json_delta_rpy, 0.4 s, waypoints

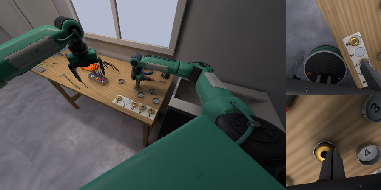R 632 -270 42, -1 0 -100, -100 -10 1, 1. L 614 -1 241, 0 0 -100, 0 -100 0, 110. Camera 125 -39 554, 58 -32 -75, -48 -88 0

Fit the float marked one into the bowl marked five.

{"right": {"position": {"x": -0.4, "y": 0.1, "z": -10.2}, "grip": 0.00}, "left": {"position": {"x": 0.1, "y": 0.0, "z": -0.1}, "rotation": {"roll": -0.1, "pitch": -0.1, "yaw": 0.0}}}
